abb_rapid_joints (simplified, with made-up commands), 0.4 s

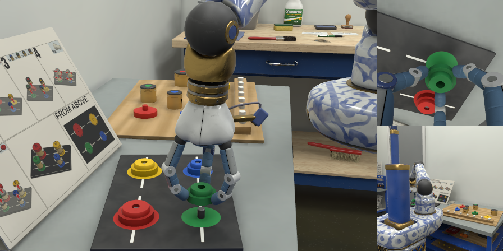R joints -51 58 10 62 -12 60 -28, 414 492 61, 5 -2 -100, 0 100 -2, 41, tips 0 -28 146, 25 14 146, -25 14 146. Torso joints 579. Base. Camera 314 1125 399, 18 -92 -34, -98 -19 0
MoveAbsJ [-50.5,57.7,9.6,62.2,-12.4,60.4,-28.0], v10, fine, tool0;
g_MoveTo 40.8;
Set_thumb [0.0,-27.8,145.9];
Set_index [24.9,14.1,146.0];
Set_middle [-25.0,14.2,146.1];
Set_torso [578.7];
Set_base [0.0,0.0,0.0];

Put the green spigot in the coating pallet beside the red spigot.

MoveAbsJ [-50.6,58.6,9.5,62.4,-12.5,59.1,-27.8], v30, fine, tool0;
g_MoveTo 26.3;
Set_thumb [0.0,-15.9,141.5];
Set_index [9.4,5.8,140.0];
Set_middle [-8.9,5.2,139.3];
Set_base [0.0,-0.1,0.0];
